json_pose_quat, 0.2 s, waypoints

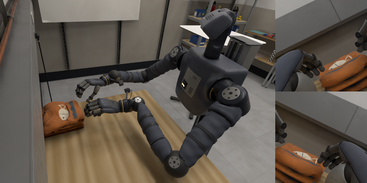R 636 -130 83, 59 45 -67, 66 20 72, 42, tips 15 19 125, 21 75 125, 4 75 125, -12 76 122, -27 78 109. L 606 -7 83, 73 -15 -67, -68 -10 -72, 41, tips 15 -19 124, 21 -75 125, 4 -75 125, -13 -76 121, -27 -78 109. Base. Camera 617 632 637, -28 -78 -55, -96 27 11
{"right": {"position": [0.636, -0.130, 0.083], "rotation": [0.136, 0.500, 0.764, 0.385], "gripper": 0.042, "thumb": [0.015, 0.019, 0.125], "index": [0.021, 0.075, 0.125], "middle": [0.004, 0.075, 0.125], "ring": [-0.012, 0.076, 0.122], "little": [-0.027, 0.078, 0.109]}, "left": {"position": [0.606, -0.007, 0.083], "rotation": [0.217, -0.657, 0.634, -0.345], "gripper": 0.041, "thumb": [0.015, -0.019, 0.124], "index": [0.021, -0.075, 0.125], "middle": [0.004, -0.075, 0.125], "ring": [-0.013, -0.076, 0.121], "little": [-0.027, -0.078, 0.109]}, "base": [0.000, 0.000, 0.000]}

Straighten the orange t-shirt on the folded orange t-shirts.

{"right": {"position": [0.642, -0.127, 0.074], "rotation": [0.167, 0.483, 0.752, 0.417], "gripper": 0.041}, "left": {"position": [0.614, -0.006, 0.076], "rotation": [0.256, -0.637, 0.627, -0.369], "thumb": [0.015, -0.020, 0.124], "little": [-0.027, -0.079, 0.109]}}
